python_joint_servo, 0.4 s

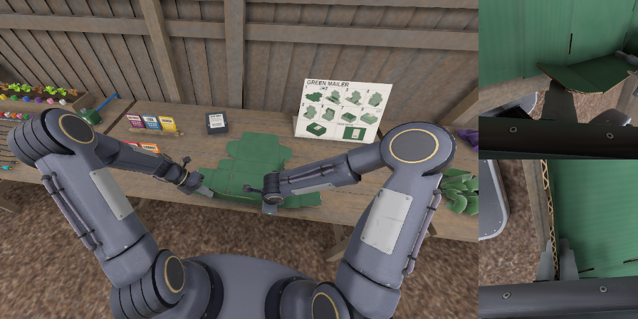R joints -1 47 30 122 -82 46 5, 389 -57 21, 22 -1 -98, 98 -2 22, 2. L joints 26 36 3 112 29 47 -46, 392 182 45, -2 -71 -71, -1 -71 71, 0. Torso joints 491. Base. Head 8 50. Camera 49 12 700, 64 9 -77, 14 -99 0
right.servo_j([-0.011, 0.827, 0.527, 2.133, -1.422, 0.797, 0.095])
right.gripper.move(0.002)
left.servo_j([0.448, 0.622, 0.057, 1.957, 0.501, 0.823, -0.807])
left.gripper.move(0.000)
torso.move(0.491)
base.move(0.000, 0.000, 0.000)
head.move(0.138, 0.873)

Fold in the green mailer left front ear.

right.servo_j([-0.006, 0.830, 0.527, 2.131, -1.419, 0.793, 0.086])
right.gripper.move(0.000)
left.servo_j([0.317, 0.689, 0.085, 1.852, 0.518, 0.802, -0.665])
left.gripper.move(0.001)
head.move(0.137, 0.873)
